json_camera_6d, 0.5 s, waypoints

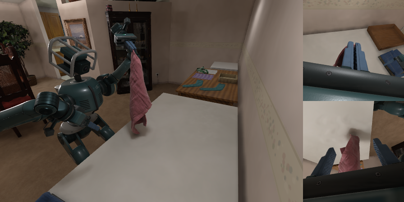R -281 111 616, 29 50 82, -88 -19 43, 80. L -93 -265 695, 51 71 -48, -83 26 -50, 3. Base. Camera 1422, -2 -89 -46
{"right": {"position": [-0.281, 0.111, 0.616], "rotation": [-0.368, 0.847, -0.383, -0.883, -0.189, 0.429], "gripper": 0.080}, "left": {"position": [-0.093, -0.265, 0.695], "rotation": [0.227, -0.653, -0.723, -0.829, 0.260, -0.495], "gripper": 0.003}, "base": [0.000, 0.000, 0.000]}

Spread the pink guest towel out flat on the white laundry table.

{"right": {"position": [-0.280, 0.111, 0.617], "rotation": [-0.368, 0.847, -0.383, -0.883, -0.189, 0.429], "gripper": 0.080}, "left": {"position": [-0.092, -0.265, 0.695], "rotation": [0.226, -0.653, -0.723, -0.829, 0.261, -0.495], "gripper": 0.000}, "base": [0.001, -0.060, 0.001]}
